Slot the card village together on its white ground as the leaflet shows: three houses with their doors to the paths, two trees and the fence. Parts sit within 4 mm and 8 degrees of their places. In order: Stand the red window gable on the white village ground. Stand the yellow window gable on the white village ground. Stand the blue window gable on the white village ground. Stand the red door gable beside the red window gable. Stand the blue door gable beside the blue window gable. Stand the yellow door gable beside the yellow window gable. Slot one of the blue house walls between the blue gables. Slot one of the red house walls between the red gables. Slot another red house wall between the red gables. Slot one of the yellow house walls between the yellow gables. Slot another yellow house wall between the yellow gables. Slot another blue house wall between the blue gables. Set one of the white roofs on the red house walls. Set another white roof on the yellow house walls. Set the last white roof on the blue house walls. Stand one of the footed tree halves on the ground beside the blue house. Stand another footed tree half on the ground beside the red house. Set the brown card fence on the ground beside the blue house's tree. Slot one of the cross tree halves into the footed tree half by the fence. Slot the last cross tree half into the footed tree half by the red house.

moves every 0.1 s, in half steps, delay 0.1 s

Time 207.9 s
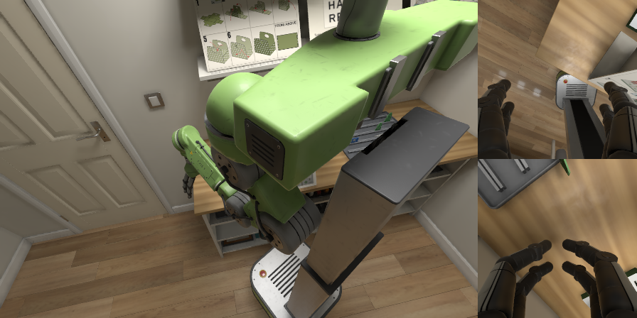C546 R591711510499600500468499405014t519485646i518515647m482514647r482485646e580645434 L441681388500600500580500560126t518574647i518426647m482426647r482574647e490636331

R597506450501464498500
R594506447501464498500e530516468
R590504442500466500500e527516469
R585504438498468499500e525512468
R577504440499472497500e522508471
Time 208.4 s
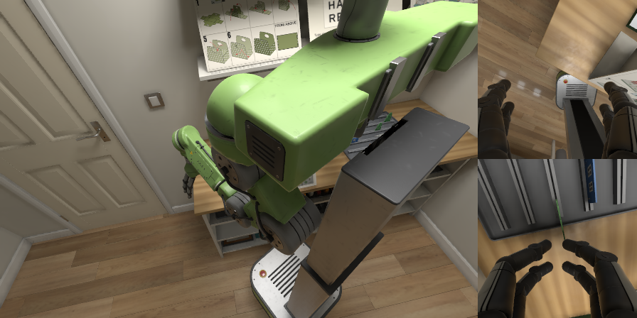C546 R617713497499600500501500400014t519485646i518515647m482514647r482485646e589649425 L441681388500600500580500560126t518574647i518426647m482426647r482574647e490636331

R568504445501478498500e518508473
R556504452500488500500
R542504461
R530508472
R518510482
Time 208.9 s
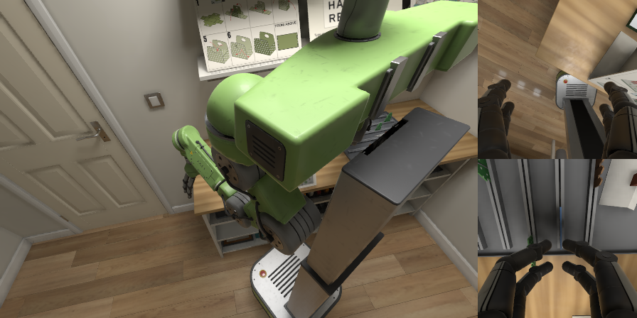C546 R634715484499600500517500401014t519485646i518515647m482514647r482485646e594651418 L441681388500600500580500560126t518574647i518426647m482426647r482574647e490636331

R507506490
hold
hold
hold
R494508504
R487520507
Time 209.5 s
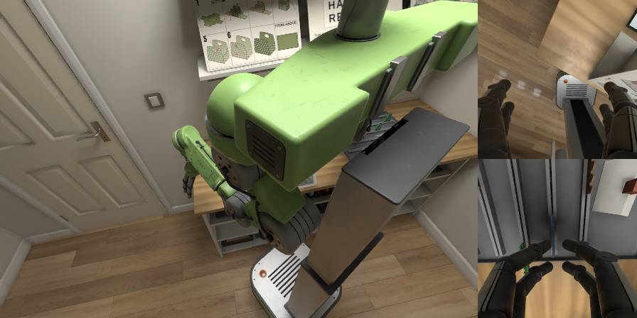C546 R637716482500600500517500401014t519485646i518515647m482514647r482485646e594651417 L441681388500600500580500560126t518574647i518426647m482426647r482574647e490636331

R488528505501500498500
R496532500t500502500i500497500m500497500r500503500
R499526497t500504500i500495500m500495500r500505500
R499518497t500504500i500495500m500495500
Rt500504500i500494500m500495500r500505500
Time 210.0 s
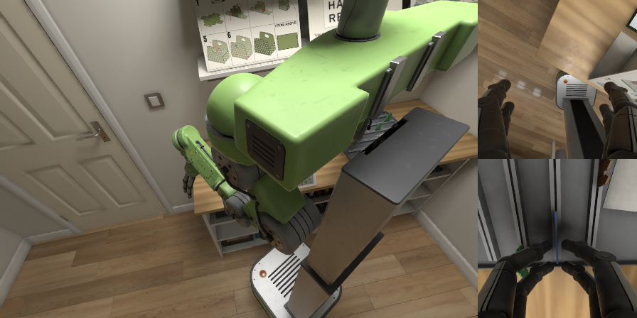C546 R635724483500600500517500401010t519487646i518513647m482512647r482487647e594652418 L441681388500600500580500560126t518574647i518426647m482426647r482574647e490636331

Rt500504500i500494500m500495500r500505500
Rt500504500i500494500m500495500r500505500
Rt500504500r500504500
Rt500504498i500492496m500493497r500506497
Rt500509495i500485491m500486492r500513492
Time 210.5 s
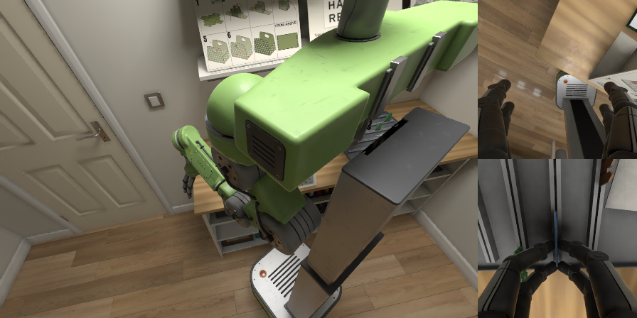C546 R635725483500600500517500401000t519492647i518507648m482507647r482493647e594652418 L441681388500600500580500560126t518574647i518426647m482426647r482574647e490636331

Rt500513493i500479488m500480489r500519489
Ri500481489
R501496498i500481490
R499482497
R499464497
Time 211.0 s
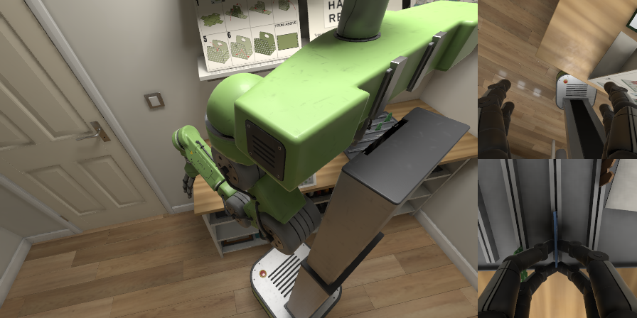C546 R635725483500600500517500401000t519493646i518505646m482505646r482494646e594652418 L441681388500600500580500560126t518574647i518426647m482426647r482574647e490636331

R499444497
R497428501
R478422516499502502500
R458424535499506502500
R436442551500518500500
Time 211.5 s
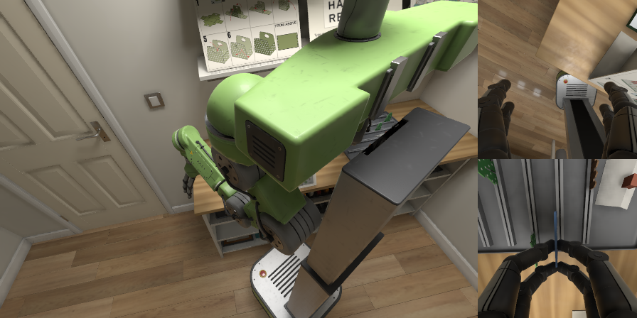C546 R632708486500600501516501401000t519493646i518505646m482505646r482494646e593651418 L441681388500600500580500560126t518574647i518426647m482426647r482574647e490636331

R421466559498530499500
R415482558497536501500
R412490554499538502500
R413494548502538501500
R412494541502538501500
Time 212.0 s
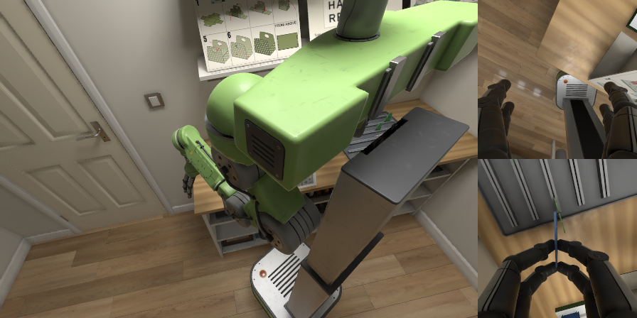C546 R610701501501600499486499401000t519493646i518505646m482505646r482494646e587647428 L441681388500600500580500560126t518574647i518426647m482426647r482574647e490636331

R410494536502538501500
R410494531502538501500
R410496527502538501500
R409494521501538503500 L499500497
R407494516501536503500
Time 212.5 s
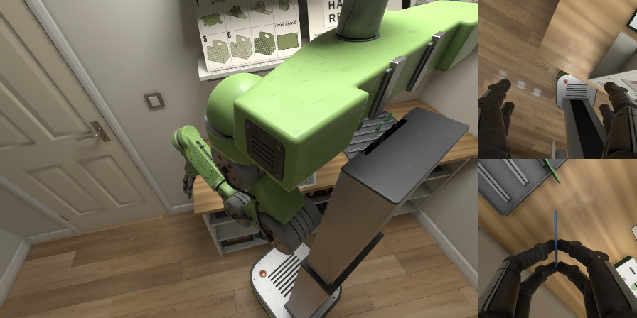C546 R586700511501600500452500412000t519493646i518505646m482505646r482494646e579645434 L441681388500600500580500560126t518574647i518426647m482426647r482574647e490636331

R408496510500536500500
R408494505500538500500
R406494500502538501500
R404494494502538501500
R403494489500538500500
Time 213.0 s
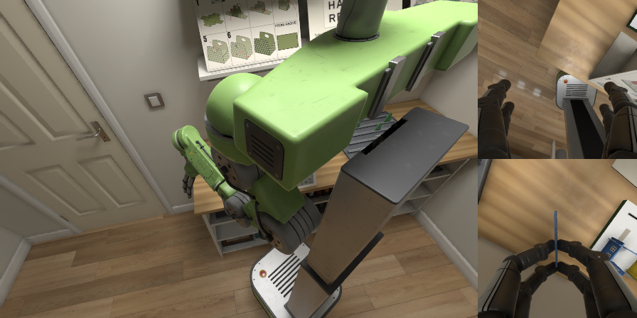C546 R560699513501600500425501434000t519493646i518505646m482505646r482494646e569644437 L441681388500600500580500560126t518574647i518426647m482426647r482574647e490636331

R403494485499538502500
R403496480501538503500
R403494474502538501500
R404496468500536500500
R412498467499528502500
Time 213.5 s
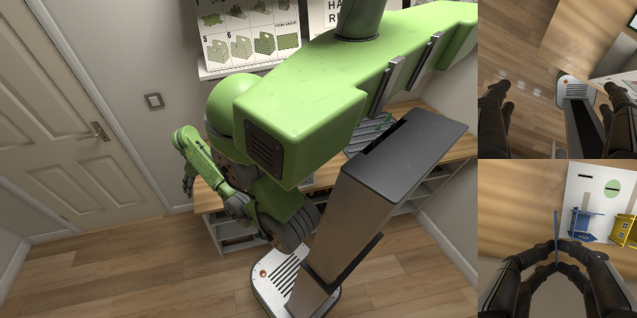C546 R534698509501600500406501465000t519493646i518505646m482505646r482494646e558644436 L441681388500600500580500560126t518574647i518426647m482426647r482574647e490636331

R422502468499518502500
R441512475
R460524482
R481526488502502501500
R496520496
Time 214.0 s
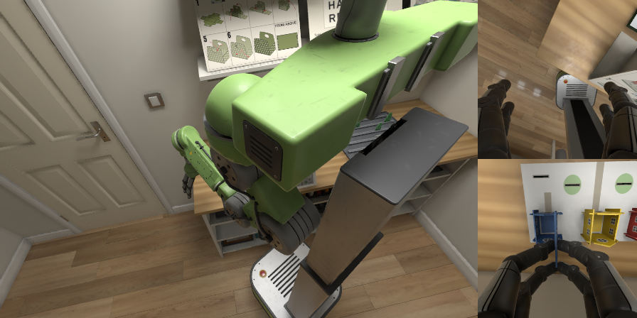C546 R517702502501600499403501476000t519493646i518505646m482505646r482494646e550644433 L441681388500600500580500560126t518574647i518426647m482426647r482574647e490636331

R502512496
hold
R501498498499498502500
hold
R501498498500500500500
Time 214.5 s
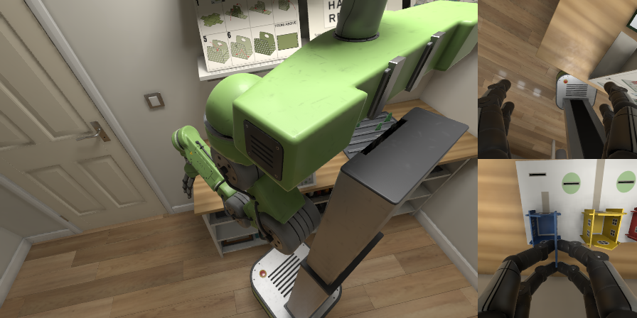C546 R517705502500600499403500476000t519493646i518505646m482505646r482494646e550645433 L441681388500600500580500560126t518574647i518426647m482426647r482574647e490636331

hold
R500506496501500498500t500513493i500482491
R500514496500500496500
R499518497500500496500
R499518497
R501520498
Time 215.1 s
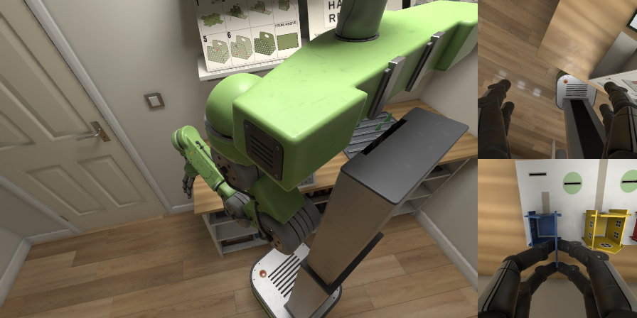C546 R517707502502600499403502476000t519493646i518506646m482505646r482494646e550645433 L441681388500600500580500560126t518574647i518426647m482426647r482574647e490636331

R501524498
R501526498
R501526498
R501520498
R502516496
